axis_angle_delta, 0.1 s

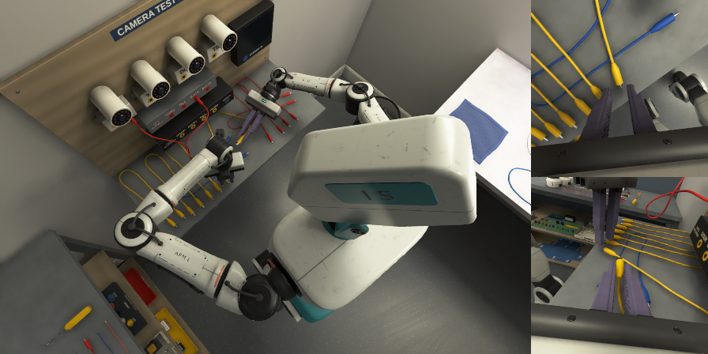R 511 -34 75, -29 89 -36, 95 31 0, 13. L 419 104 44, 0 1 -100, -39 -92 -1, 26. Base. Camera 80 235 1038, 25 -24 -94, -60 -80 4

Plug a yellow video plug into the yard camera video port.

right position: 0.0 0.0 0.0; rotation: -0.36 -0.10 -0.93 0.1; gripper: 0.0
left position: 0.1 -0.2 -0.1; rotation: 0.00 0.00 1.00 3.0
base: 0.0 0.0 0.0
